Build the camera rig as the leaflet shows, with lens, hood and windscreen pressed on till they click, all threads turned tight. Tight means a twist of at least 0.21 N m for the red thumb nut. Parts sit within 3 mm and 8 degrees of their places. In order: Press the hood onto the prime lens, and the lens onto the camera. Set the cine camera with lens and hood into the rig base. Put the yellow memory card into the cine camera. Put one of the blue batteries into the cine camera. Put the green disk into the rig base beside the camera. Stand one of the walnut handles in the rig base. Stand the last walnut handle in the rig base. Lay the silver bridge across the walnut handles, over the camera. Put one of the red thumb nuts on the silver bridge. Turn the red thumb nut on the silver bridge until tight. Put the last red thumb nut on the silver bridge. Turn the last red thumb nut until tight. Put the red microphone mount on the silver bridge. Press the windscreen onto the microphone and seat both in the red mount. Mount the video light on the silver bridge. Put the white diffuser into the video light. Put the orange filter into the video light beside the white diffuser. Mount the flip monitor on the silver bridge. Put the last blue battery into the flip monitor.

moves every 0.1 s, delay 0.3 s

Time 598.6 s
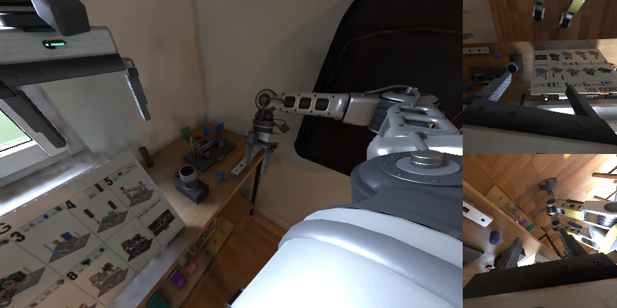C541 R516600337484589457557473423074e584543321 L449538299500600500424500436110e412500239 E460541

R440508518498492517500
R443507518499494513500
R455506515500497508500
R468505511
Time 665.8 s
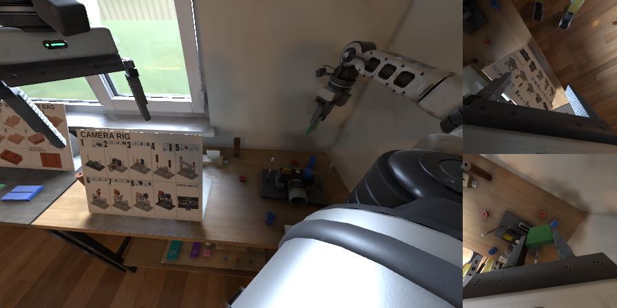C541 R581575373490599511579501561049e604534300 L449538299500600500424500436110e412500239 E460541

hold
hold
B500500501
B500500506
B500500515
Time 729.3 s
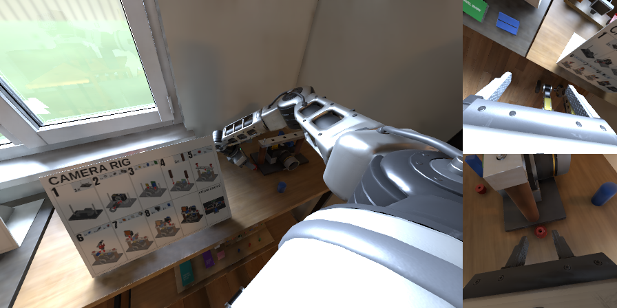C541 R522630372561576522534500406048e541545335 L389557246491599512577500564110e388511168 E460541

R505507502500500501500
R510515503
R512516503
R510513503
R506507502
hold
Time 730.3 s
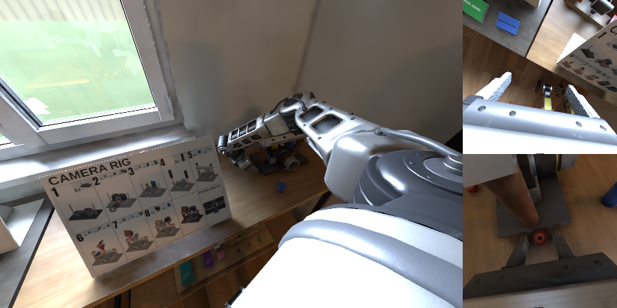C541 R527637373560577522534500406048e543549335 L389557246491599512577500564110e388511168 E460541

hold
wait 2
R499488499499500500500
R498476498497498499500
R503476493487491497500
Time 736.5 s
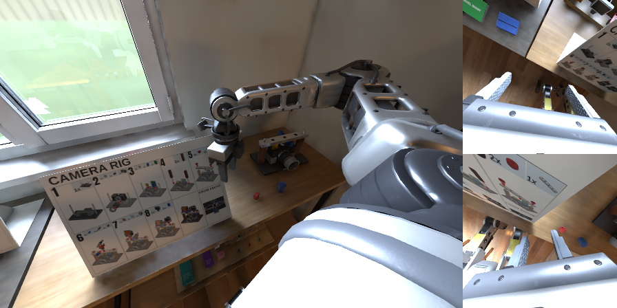C541 R494595322501600497542502591047e565532332 L389557246491599511577500564110e388511168 E460541

R465501472e455500502
R479501483e472499500
R491500493500500501500
hold
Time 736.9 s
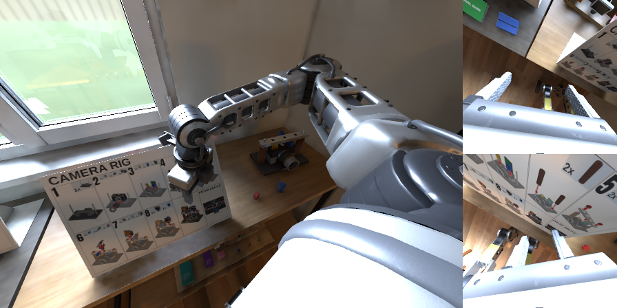C541 R472594305486599506536500593047e542530336 L389557246491599512577500564110e388511168 E460541

hold
hold
B500500497
B500500490
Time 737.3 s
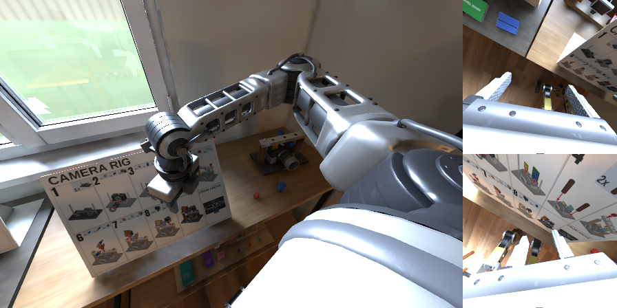C541 R466594301485599506536500593047e535529336 L389557246491599512577500564110e388511168 E460541

B500500479
R501500500 B500500468
L500500501 B500500457
B500500448
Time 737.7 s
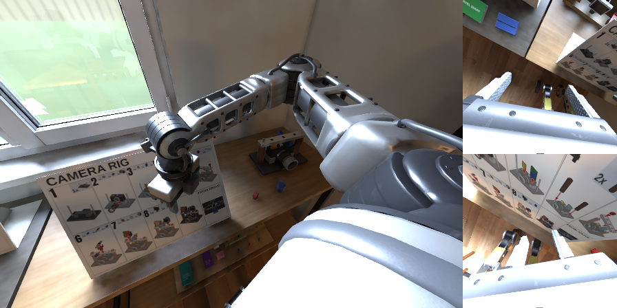C541 R466594301485599506536500593047e535530336 L389557246491599512577500564110e388511169 E460541

R501500501 L501500501 B500500440
B500500434
B500500429
B500500425
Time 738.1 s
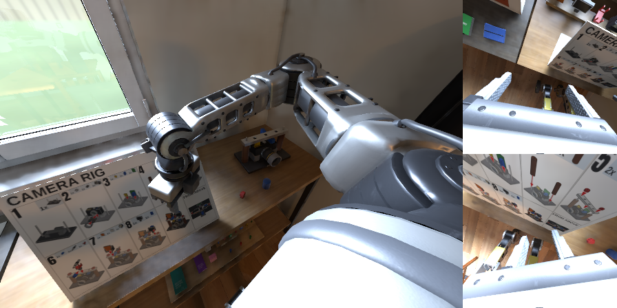C541 R466594301485599506536500593047e535530336 L388557246491599512577500564110e388511169 E460541

B500500423
L500500501 B500500424
B500500425
B500500428
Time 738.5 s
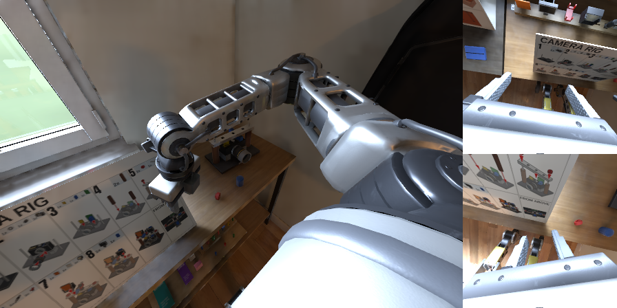C541 R467594301485599506536500593047e539530335 L389557247491599511577500564110e387511172 E460541

B500500433
L500500499 B500500440
B500500447
B500500456
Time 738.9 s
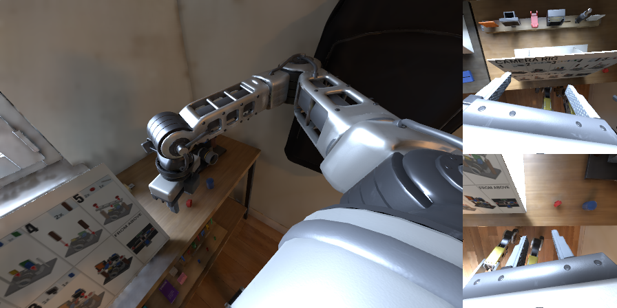C541 R467594301485599506536500593047e535530336 L389557247491599511577500564110e388510169 E460541

B500500466
R499500499 L500500499 B500500477
B500500488
L499500499
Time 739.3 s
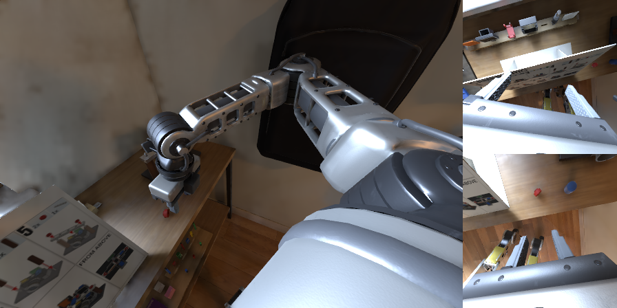C541 R467594301485599506536500593047e535530336 L389557247491599511577500564110e388510169 E460541

hold
hold
hold
hold
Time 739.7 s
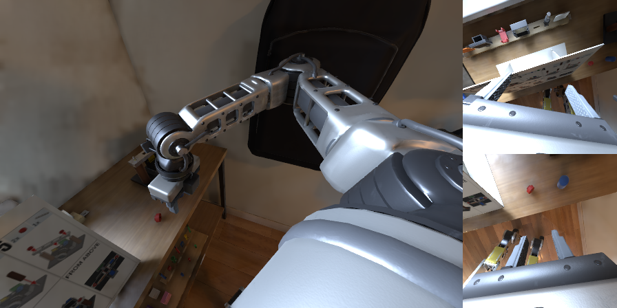C541 R466594301485599506536500593047e535530336 L389557246491599511577500564110e388511169 E460541

R490493504
R478485508499500500500
R466476511495497501500
R456472513489494503500
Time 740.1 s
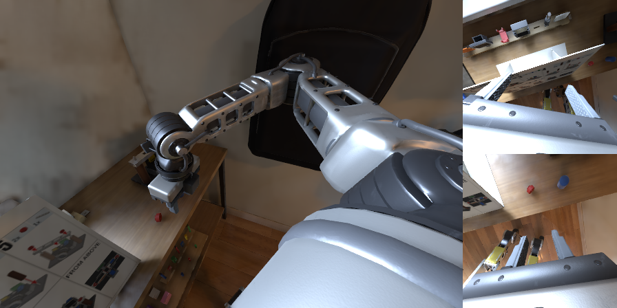C541 R466594301485599506536500593047e535530336 L389557246491599512577500564110e388511169 E460541

R448478513483492507500
R446492512480491511500
R454516510483491516500
R466538508489492522500
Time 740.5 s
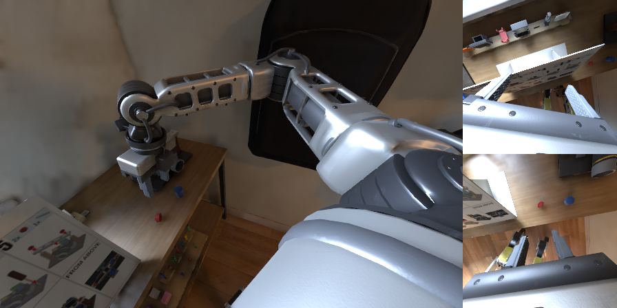C541 R449583306482598493530512595047e528527335 L389557246491599512577500564110e388511169 E460541

R485550505499492529500
R503553504508493533500
R513550502514494535500
R516548500518494534500
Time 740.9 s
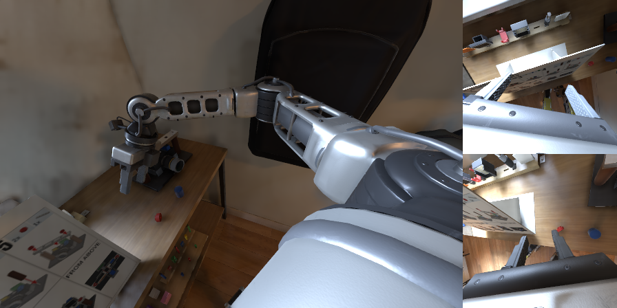C541 R432590310464588470513537592047e524541334 L389557246491599512577500564110e388511169 E460541

R517547499518495530500
R518547499516496524500
R517540500510497514500
R513530500
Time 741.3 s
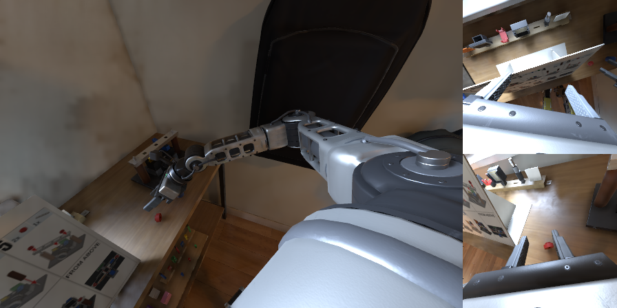C541 R436615311424562480486514598047e544559332 L389557246491599512577500564110e388511168 E460541

R506516501
hold
hold
hold
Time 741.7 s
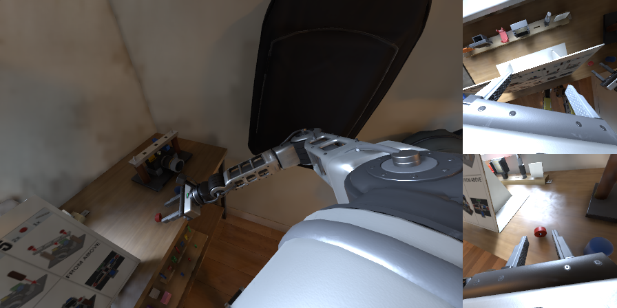C541 R443631311415550484482500598047e553569327 L389557246491599512577500564110e388511168 E460541

hold
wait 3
R494503499
R488507498500500501500
R485509497
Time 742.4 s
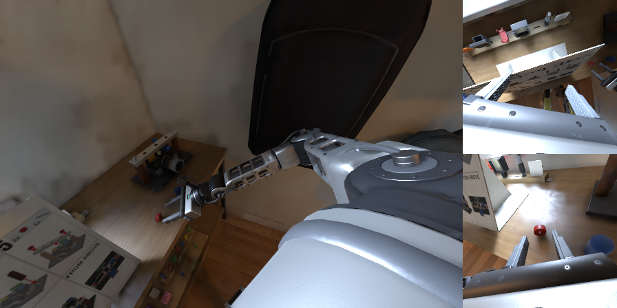C541 R443631311415550484482500598047e553569327 L389557246491599512577500564110e388511169 E460541

R484510497
R486508497
R490506498
R495503499
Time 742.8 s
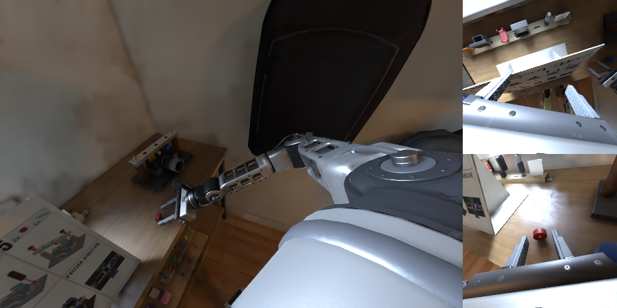C541 R438633310414549484482500598047e548572326 L389557246491599512577500564110e388511169 E460541

hold
R500501500
hold
R500500500500500500477
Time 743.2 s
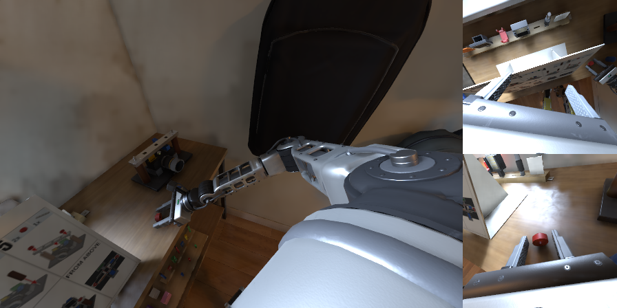C541 R434636309414549484482500598047e544574325 L389557246491599512577500564110e388511169 E460541

hold
hold
hold
hold
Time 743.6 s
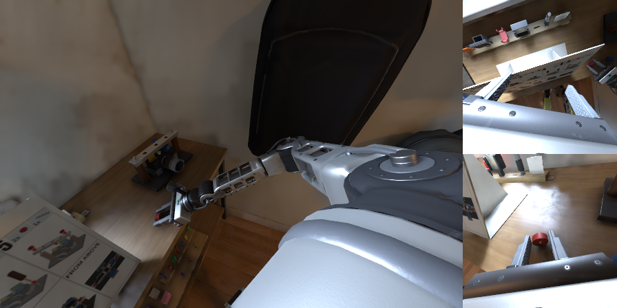C541 R434636309414549484482500598036e544574325 L389557246491599512577500564110e388511169 E460541

hold
R500488500
R499475498499500498500e506491505
R500465493495500488500e499480511
R501458488491501477500e489470516
R506459486490503469500e478464517
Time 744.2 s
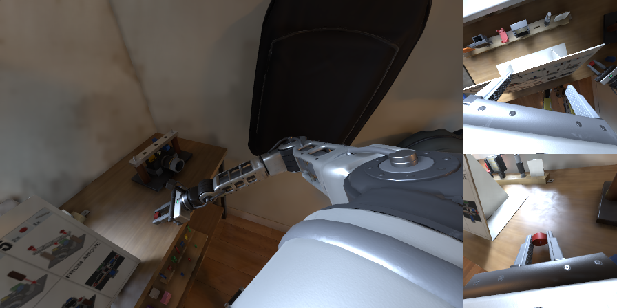C541 R434632309415550484482500598027e545574325 L389557246491599512577500564110e388511168 E460541

R511464488490504465500e469462514
R516468490491506463500
R519469491492507462500
R523470492495508462500
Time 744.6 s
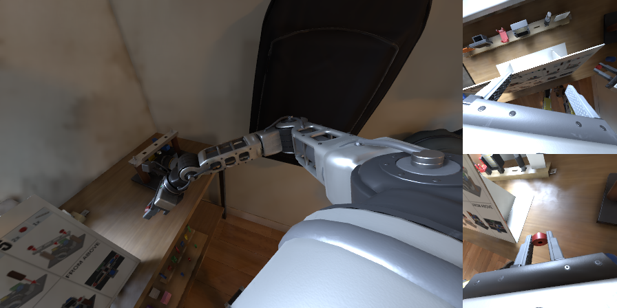C541 R435615305437575479489518598027e541562331 L389557246491599512577500564110e388511169 E460541

R527471494497508463500
R532472496499509463500
R536472497502509462500
R540469497504509463500
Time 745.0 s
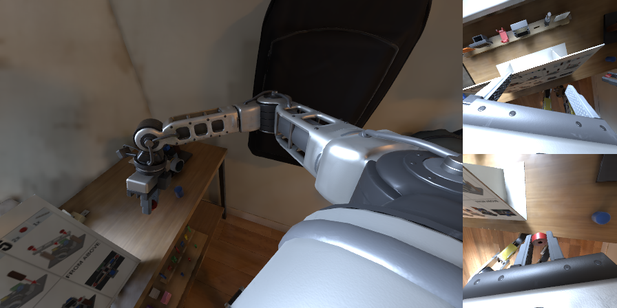C541 R443603301477594475510528596027e525548334 L389557246491599512577500564110e388511169 E460541

R542467497506508466500e483466493
R536472498504505477500e495461496
R526479499502503489500e506467499
R514489499e507481500
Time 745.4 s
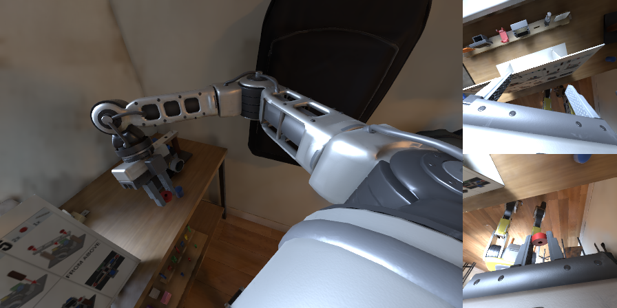C541 R461589300532592478537509592027e514537331 L389557246491599512577500564110e388511169 E460541

hold
hold
hold
R500500500
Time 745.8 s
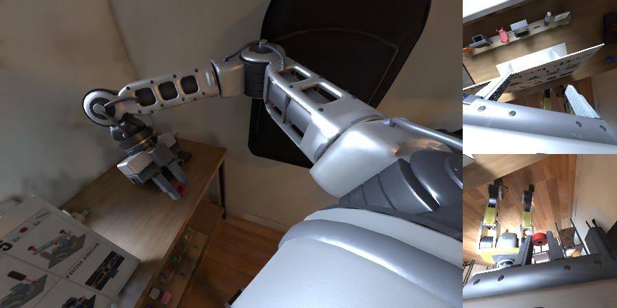C541 R470581299545587479541500591027e514524330 L388557246491599512577500564110e388511169 E460541

B500500503
B500500508
B500500513
B500500518
B500500523
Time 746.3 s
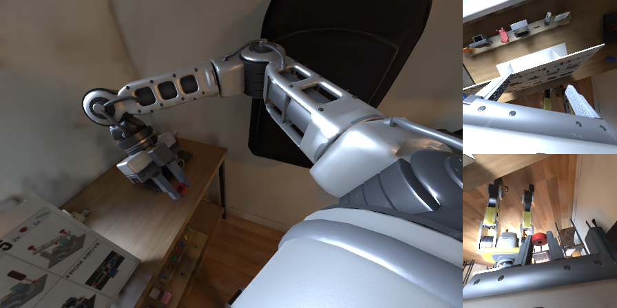C541 R470581299545587479541500591027e514523330 L389557246491599512577500564110e388511168 E460541

L500500499 B500500528
B500500533
B500500538
B500500542
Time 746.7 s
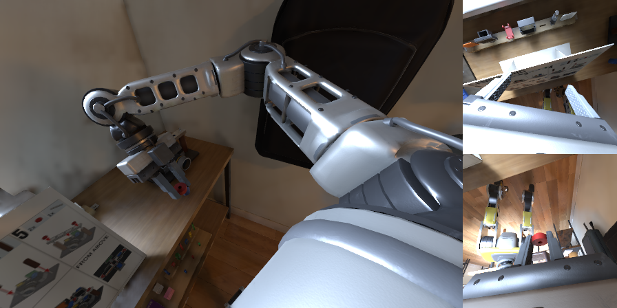C541 R470581299545587479541500591027e514523330 L389557246491599512577500564110e388511168 E460541

R499500500 B500500546
B500500551
B500500556
B500500559
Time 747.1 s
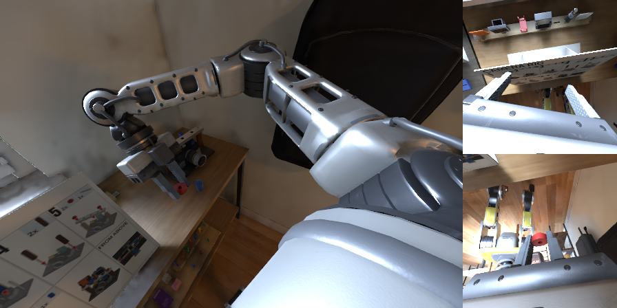C541 R470581299545587479541500591027e514523330 L389557246491599512577500564110e388511168 E460541

R500500500500499500500 L500500499 B500500563
B500500566
B500500569
B500500572
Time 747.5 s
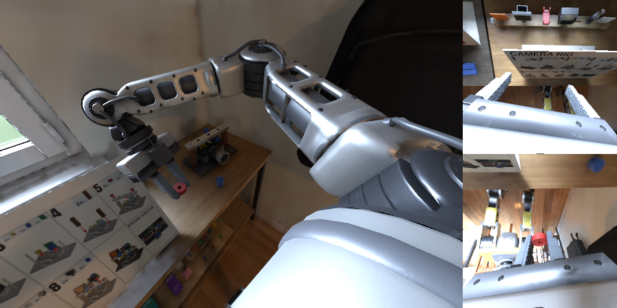C541 R470581299545587479541500591027e511523330 L389557246491599512577500564110e389511165 E460541

B500500575
B500500577
B500500579
B500500581
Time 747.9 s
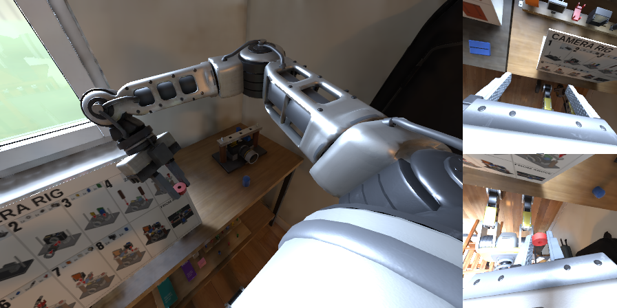C541 R470581299546587479541500591027e514523330 L389557246491599512577500564110e388511168 E460541

R500500499 B500500583
B500500583
B500500584
L500500500 B500500585
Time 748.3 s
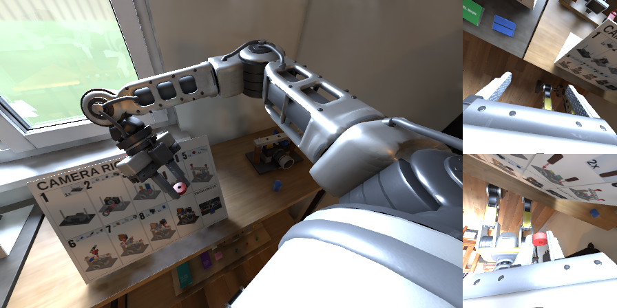C541 R470581299546587479541500591027e514523330 L389557246491599512577500564110e388511168 E460541

B500500585
B500500584
B500500583
B500500583
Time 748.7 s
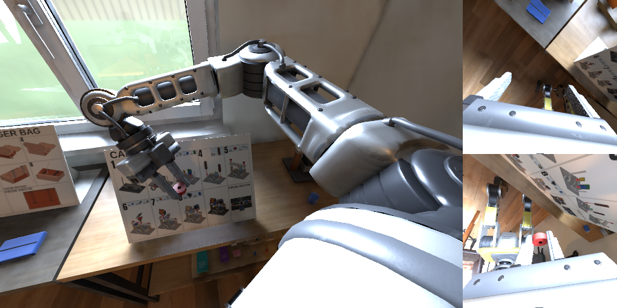C541 R470581299546587479541500591027e514523330 L389557246491599512577500564110e388511168 E460541

B500500582
B500500580
B500500578
B500500577
